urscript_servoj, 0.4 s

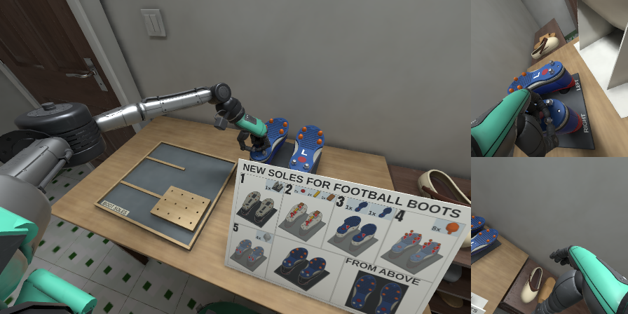R joints -2 128 37 88 117 -77 21, 481 -335 551, 0 0 -100, 100 0 0, 96, tips 15 -12 123, 21 106 124, 4 106 125, -13 107 122, -28 104 102. L joints 82 44 -84 79 108 -57 -49, 564 138 134, 0 0 -100, -28 96 0, 5, tips 17 -32 106, 18 -60 109, 7 -44 64, -10 -41 58, -22 -41 52. Torso joints 259. Base. Head 20 39. Camera 128 29 555, 66 27 -71, 34 -94 -4
servoj([-0.0318, 2.2365, 0.6409, 1.5402, 2.0462, -1.3498, 0.3598]) # right
rq_move(0) # right
set_thumb([0.015, -0.012, 0.123]) # right
set_index([0.021, 0.106, 0.124]) # right
set_middle([0.004, 0.106, 0.125]) # right
set_ring([-0.013, 0.107, 0.122]) # right
set_little([-0.028, 0.104, 0.102]) # right
servoj([1.4387, 0.7747, -1.4703, 1.3817, 1.8854, -0.9956, -0.8475]) # left
rq_move(243) # left
set_thumb([0.017, -0.032, 0.106]) # left
set_index([0.018, -0.060, 0.109]) # left
set_middle([0.007, -0.044, 0.064]) # left
set_ring([-0.010, -0.041, 0.058]) # left
set_little([-0.022, -0.041, 0.052]) # left
set_torso([0.259])
set_base([0.000, 0.000, 0.0000])
set_head([0.3493, 0.6807])

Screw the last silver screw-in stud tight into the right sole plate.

servoj([1.4823, 0.8634, -1.5593, 1.5808, 1.5917, -0.8045, -0.2492]) # left
rq_move(218) # left
set_thumb([0.018, -0.025, 0.107]) # left
set_index([0.017, -0.069, 0.108]) # left
set_middle([0.007, -0.043, 0.068]) # left
set_ring([-0.010, -0.040, 0.060]) # left
set_little([-0.022, -0.040, 0.054]) # left
set_base([0.000, 0.000, 0.0001])
